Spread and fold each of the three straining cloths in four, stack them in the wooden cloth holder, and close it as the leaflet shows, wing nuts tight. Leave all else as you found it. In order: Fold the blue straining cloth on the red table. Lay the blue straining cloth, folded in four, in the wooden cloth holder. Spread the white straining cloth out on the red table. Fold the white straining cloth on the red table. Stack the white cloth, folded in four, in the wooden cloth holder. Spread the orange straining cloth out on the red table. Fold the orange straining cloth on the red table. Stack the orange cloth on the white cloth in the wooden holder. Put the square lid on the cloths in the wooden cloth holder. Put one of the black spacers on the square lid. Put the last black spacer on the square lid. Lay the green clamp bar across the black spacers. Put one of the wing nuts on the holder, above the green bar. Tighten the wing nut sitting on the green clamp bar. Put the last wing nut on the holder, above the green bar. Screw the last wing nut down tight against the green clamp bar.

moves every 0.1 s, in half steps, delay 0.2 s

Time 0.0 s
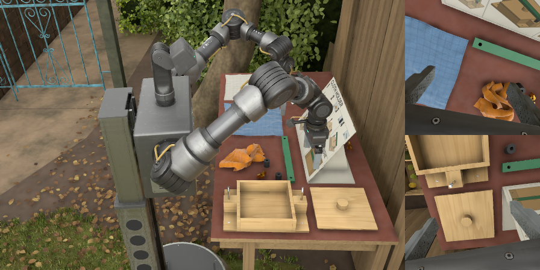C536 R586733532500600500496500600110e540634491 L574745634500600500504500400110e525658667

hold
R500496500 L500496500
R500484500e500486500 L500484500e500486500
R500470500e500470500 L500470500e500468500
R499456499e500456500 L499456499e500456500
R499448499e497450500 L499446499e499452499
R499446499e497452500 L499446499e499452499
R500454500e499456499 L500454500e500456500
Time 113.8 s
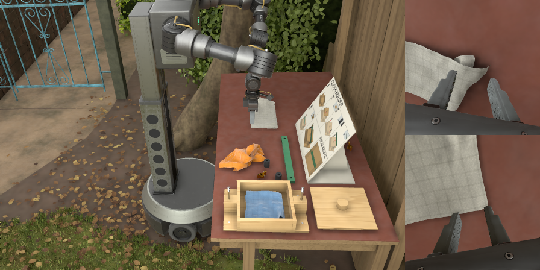C536 R547782665500600500493500400036e550680614 L554777721498598480507520598049e568677787

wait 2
R500504500 L497504500
R500510500e502502504 L497510500
R500518500 L497518500
R500522500 L497520500
R499524501 L496522502
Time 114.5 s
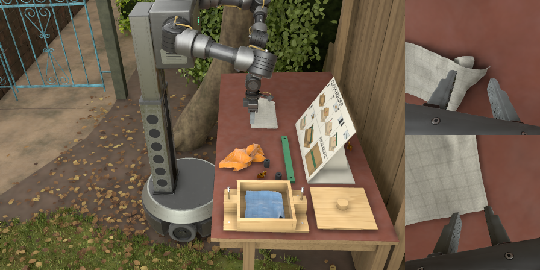C536 R547783665500600500493500400036e550680614 L554778721498598480507521598049e567678787

R500522500 L496522502
R500518500 L496518502
R500512500 L497512500
R500506500
L500502500
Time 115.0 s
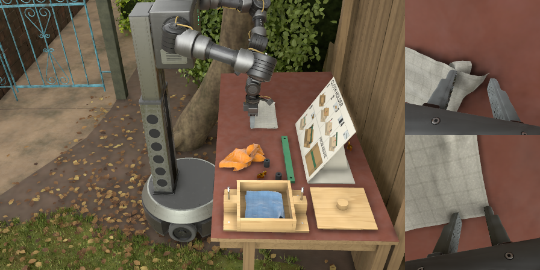C536 R547789665500600500493500400036e549684615 L553784721498598480507520598049e567683786

hold
hold
R500502500500500500490 L500500500500500500490
R500504500
hold
hold
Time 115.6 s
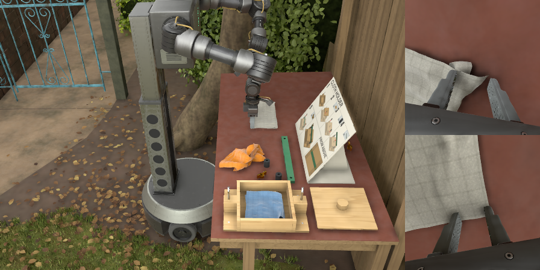C536 R547789665500600500493500400036e549684615 L553784721498598480507521598045e566683786

R500504500500500500497
hold
hold
R500504500501500501490 L500500500500500500489
hold
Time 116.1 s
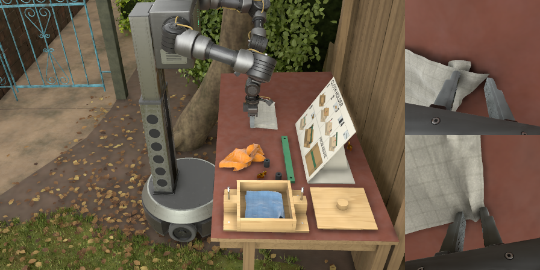C536 R547789665500600499493500400024e549685615 L552784721499598480507521598039e566683786

hold
hold
R500504500500500500493 L500500500500500500489
R500504500500500500493
R499504501500500500495
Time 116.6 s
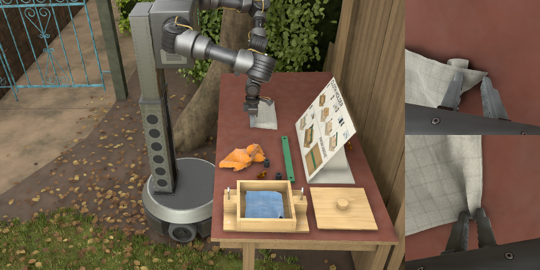C536 R547789665500600500493500400014e549685615 L552784721499598480507521598028e566683786

hold
hold
hold
L501500499500500500483
hold
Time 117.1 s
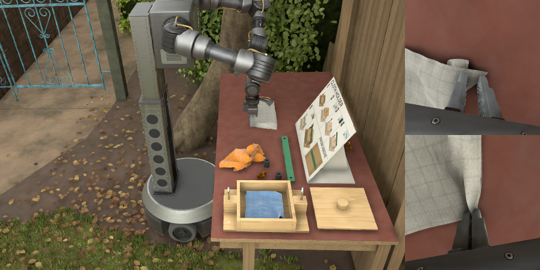C536 R547789665500600500493500400002e549685615 L552784721499598480507521598017e566683786

hold
hold
hold
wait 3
R503494503503500500500 L501492501
R506484506 L504482501
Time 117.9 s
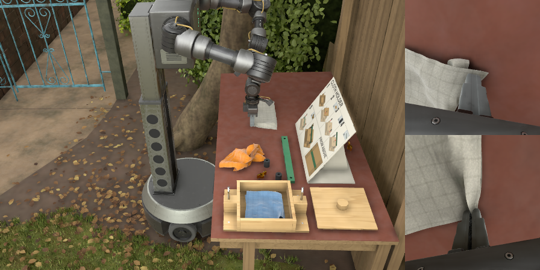C536 R547789665500600500493500400002e549685615 L553784721499598480507521598000e566683786

R509470508504500501500 L507472501
R510460510506500500500 L508466500
R513456510506500500500 L508462500
R513456510506500500500 L508462500
R512456511506500500500 L508462500
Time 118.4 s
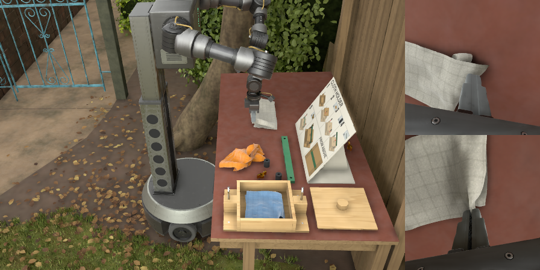C536 R549783667501600503493503400002e550681613 L554778721499598479507521598000e567679787

R513456512506500500500 L507462501
R513456512506500500500e501464493 L508460500e506460503
R512458511506500500500e501464490 L508464500
R509466508506500500500e500470492 L506472500
R506476506e498486493 L504480498
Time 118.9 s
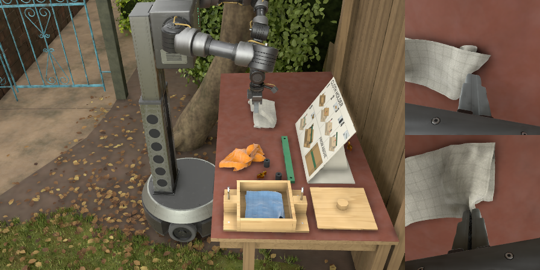C536 R552771669501600508493508401002e550673611 L556768721499598479507521598000e568671788

Re500490497 L501488501
R501498501
L500500500
hold
hold
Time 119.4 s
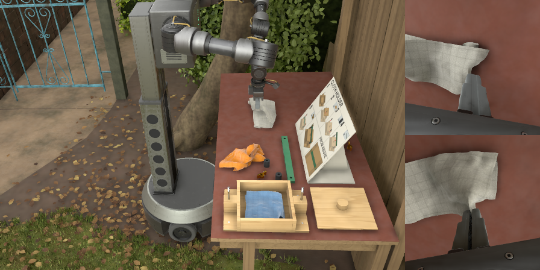C536 R554767670501599510493510401002e550668610 L557765721499598480507521598000e568667788

hold
R500498500 L500500503500498500510
R502488504 L502498510499492501509
R504476510 L505494518494486503523
R509462517497500500500 L506490528492478506500
R512452520 L507490534489470509529
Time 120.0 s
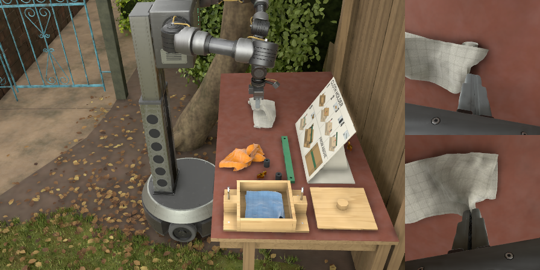C536 R554766671501599510493510401002e550668610 L557764722499598479503521598006e568667789

R513448521497500500500 L508488535489468509500
R512450520497500500500 L509490534490468510520
R512450517 L509490531490468510500
R512450517497500500500 L508490530489470512508
R512450517 L506490528489470512500
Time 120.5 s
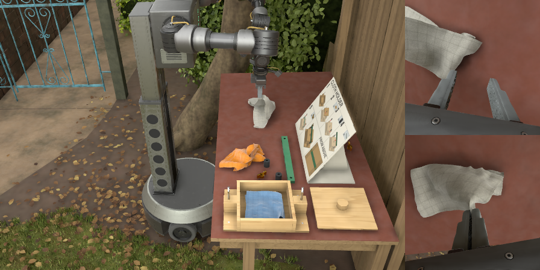C536 R557753676501600508493508401002e552659615 L560762731498595470476529593048e564668805

R510452518497500500500 L506492525490468513504
R509452517 L506496522490468513500
R510452515499500501500 L508498518490470513500
R510454512499500501500 L506498514489470514500
R509454511497500500500e496458518 L506498511490470516500
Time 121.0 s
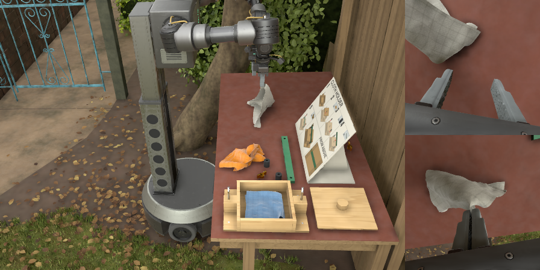C536 R560741680501600506493506400002e553649620 L562760738498592461448533579060e558670820

R509454511497500500500 L504500510490470516500e484504526
R507454513497500500500 L504500510490470516500e482504527
R507454513 L504500510490472516500
R507454510497500500500 L503500508492472517500
R507456510e489454520 L504500507492472517500
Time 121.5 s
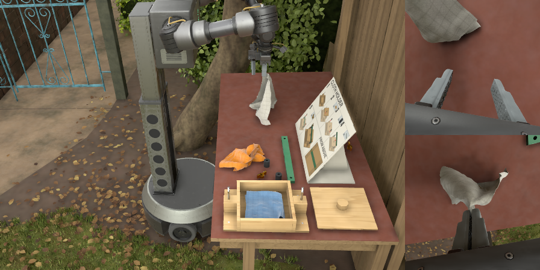C536 R562729683500600504493504400002e552639624 L563760740497588452425529559060e553672828

R509456511e485446522 L504500507491472519500
R507458510497500500500e486452517 L502500507491472519500
R507456510 L502498507491472519500
R506458511 L502502510492472520500
R505456515497500500500 L505502513491472519500
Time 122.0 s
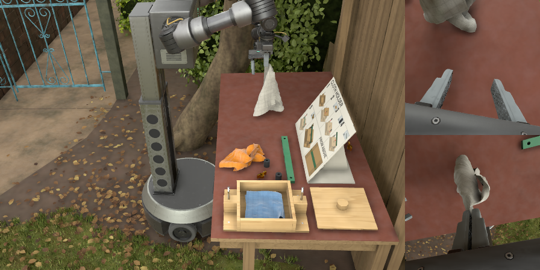C536 R564717685500600502493502400002e549628628 L564760742496583445409519536060e549675834

R505456518 L502502516489472520500
R505458521 L500502517491474521500
R502466524e488472513 L501500520492478517500
R502476524496500502500e488472513 L501502520495484511500
R501486523
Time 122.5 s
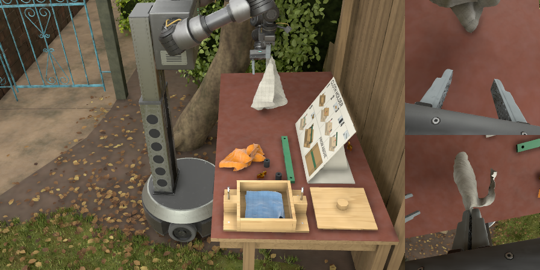C536 R566707685500600502493502400002e546621631 L565759741495578438401504512060e545679838

hold
hold
hold
hold
R498496520 L501502520
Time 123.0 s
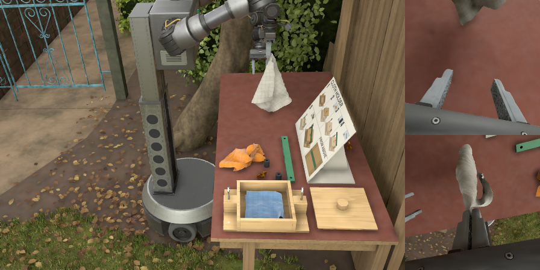C536 R566705686500600501493501400002e545617633 L565759741496578437400500507060e544679839

hold
L499504521
hold
hold
hold
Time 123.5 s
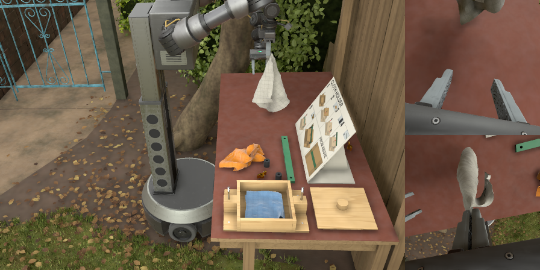C536 R566705685500600501493501400002e545617633 L565759741496578437400500507060e544679839

hold
hold
hold
hold
hold
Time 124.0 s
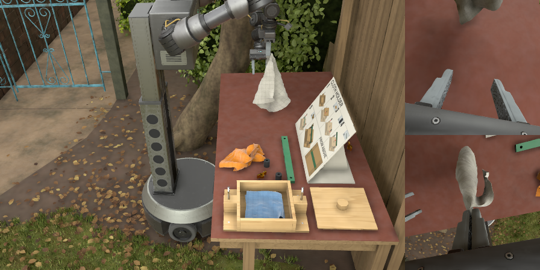C536 R566705685500600501493501400002e545617633 L565759741496578437400500507060e544679839

hold
hold
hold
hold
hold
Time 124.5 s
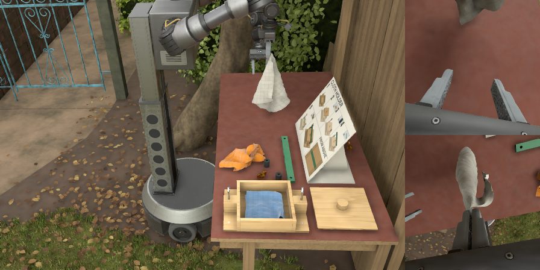C536 R566705685500600501493501400002e545617633 L565759741496578437400501508060e544679839

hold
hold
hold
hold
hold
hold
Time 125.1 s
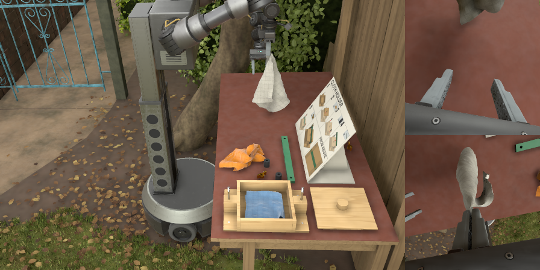C536 R566705685500600501493501400002e545617633 L565759741496578437400500508060e544679839

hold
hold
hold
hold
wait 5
L500504511500498500500
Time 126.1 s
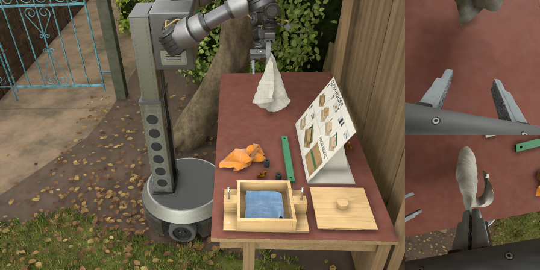C536 R566705685500600501493501400002e545617633 L565759741496578437400500508060e544679839

L500504503503498500500
R503500520 L498504487507500501500
R507502513 L504506473510500501500
L509508508499500501500 B500500500
L507504507499500501500
hold
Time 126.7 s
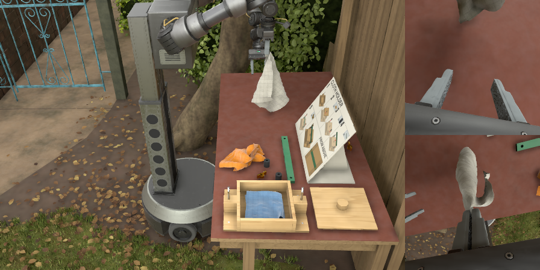C536 R565704687500600500493500400002e545617633 L564759740497579438400501506060e545679837

L504504507
hold
hold
L506506508
hold
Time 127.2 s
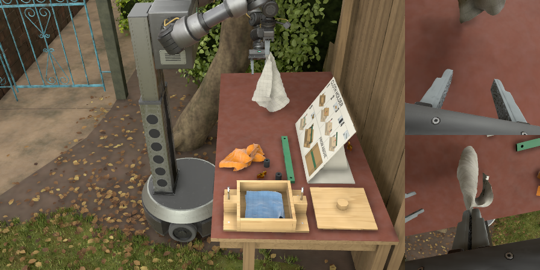C536 R565704687500600501493501400002e545617633 L564759740497579438400501506060e545679837

L506504508
hold
hold
hold
hold
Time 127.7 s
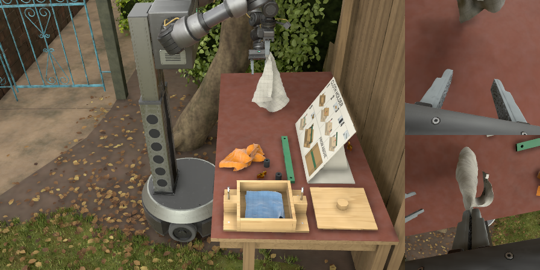C536 R565704687500600501493501400002e545617633 L564759740496579438400500506060e545680837

hold
hold
hold
hold
hold
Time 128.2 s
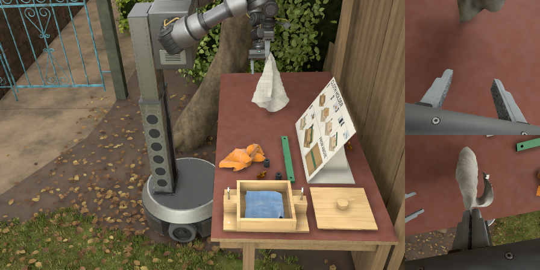C536 R565704687500600501493501400002e545617633 L564759740496579438400500506060e545680837

hold
hold
hold
hold
hold
